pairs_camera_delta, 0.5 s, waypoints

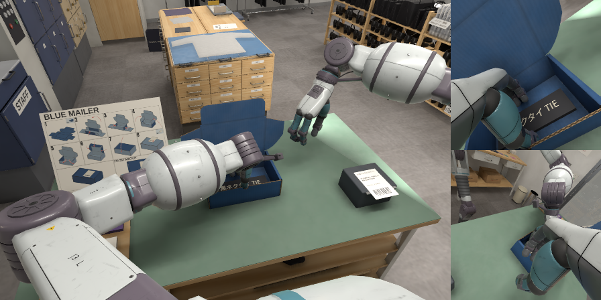R 264 -47 890, 4 77 63, -80 41 -45, 40, tips 22 28 153, 30 88 155, 6 88 154. L 48 103 940, 3 77 63, 21 61 -76, 69, tips 22 -13 154, 30 -103 155, 6 -103 155. Base. Camera 1535, -3 -77 -64

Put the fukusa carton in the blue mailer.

R: position x=+0 y=+0 z=-1 grip=-1 thumb thumb_x=+0 thumb_y=+0 thumb_z=+0 index index_x=+0 index_y=-1 index_z=+0 middle middle_x=+0 middle_y=+0 middle_z=+0 | L: position x=-54 y=-66 z=-70 rotation rx=+0.1 ry=-0.1 rz=+0.0 grip=+1 thumb thumb_x=+0 thumb_y=+0 thumb_z=+0 index index_x=+0 index_y=+0 index_z=+0 middle middle_x=+0 middle_y=-1 middle_z=+0 | base forward=+0 left=+0 turn_left=+0.0
